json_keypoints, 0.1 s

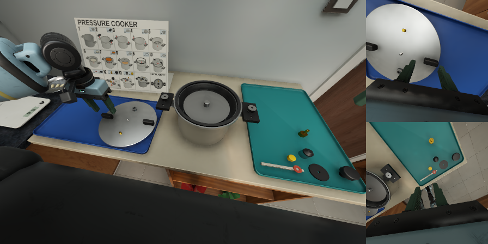R 396 -304 270, 1 0 -100, -35 -94 0, 32. L 440 367 74, 0 0 -100, -4 100 0, 58. Base. Camera 178 14 423, 59 11 -80, 18 -98 0
{"right": {"points": [394.9, -303.0, 389.5, 405.3, -279.4, 269.5, 387.1, -327.7, 269.5]}, "left": {"points": [440.9, 367.5, 194.1, 439.0, 406.4, 74.0, 441.9, 328.3, 74.1]}, "base": [0.0, 0.0, 0.000]}

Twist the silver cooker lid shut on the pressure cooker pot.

{"right": {"points": [395.0, -303.4, 389.1, 405.4, -279.9, 269.0, 387.2, -328.1, 269.1]}, "left": {"points": [442.1, 377.9, 188.1, 441.6, 416.8, 68.0, 441.8, 338.7, 68.1]}, "base": [-0.1, 0.2, 0.000]}
